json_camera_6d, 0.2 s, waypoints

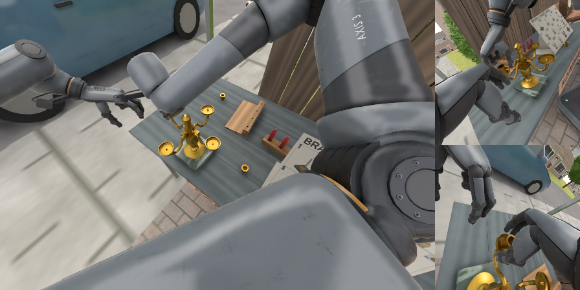R -190 -129 534, 3 53 85, -31 -80 51, 49, tips 18 16 123, 27 81 125, 6 82 124, -13 40 65. L -314 -94 516, 27 62 73, -90 43 -3, 67, tips 17 -5 124, 27 -88 125, 6 -88 125, -13 -41 67. Base. Head -23 59. Camera 600, 0 -51 -86
{"right": {"position": [-0.190, -0.129, 0.534], "rotation": [-0.949, 0.281, -0.143, -0.314, -0.800, 0.511], "gripper": 0.049, "thumb": [0.018, 0.016, 0.123], "index": [0.027, 0.081, 0.125], "middle": [0.006, 0.082, 0.124], "ring": [-0.013, 0.040, 0.065]}, "left": {"position": [-0.314, -0.094, 0.516], "rotation": [0.329, 0.653, -0.682, -0.904, 0.427, -0.027], "gripper": 0.067, "thumb": [0.017, -0.005, 0.124], "index": [0.027, -0.088, 0.125], "middle": [0.006, -0.088, 0.125], "ring": [-0.013, -0.041, 0.067]}, "base": [0.000, 0.000, 0.000], "head": [-0.400, 1.032]}

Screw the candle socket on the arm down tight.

{"right": {"position": [-0.190, -0.129, 0.534], "rotation": [-0.949, 0.282, -0.144, -0.315, -0.799, 0.512], "gripper": 0.047, "thumb": [0.018, 0.016, 0.123], "index": [0.027, 0.079, 0.125], "middle": [0.006, 0.078, 0.124], "ring": [-0.013, 0.040, 0.067]}, "left": {"position": [-0.314, -0.094, 0.516], "rotation": [0.329, 0.654, -0.682, -0.904, 0.427, -0.027], "gripper": 0.067, "thumb": [0.017, -0.005, 0.124], "index": [0.027, -0.088, 0.125], "middle": [0.006, -0.088, 0.125], "ring": [-0.013, -0.041, 0.067]}, "base": [0.000, 0.000, 0.000], "head": [-0.400, 1.032]}
